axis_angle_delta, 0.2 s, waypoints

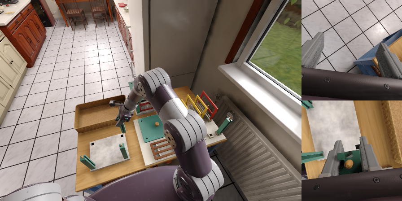R 479 42 993, 3 54 -84, 100 -5 0, 30. L 133 438 1031, 47 49 -73, 72 -69 0, 94. Base. Camera 16 -21 1679, 63 -19 -75, -29 -96 0

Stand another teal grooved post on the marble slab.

right position: 0.7 2.2 -0.1; rotation: 0.14 -0.03 0.99 3.0; gripper: 1.0
left position: 0.0 -0.1 0.0; rotation: 0.77 -0.62 -0.14 0.1
base: 0.0 -0.1 0.0
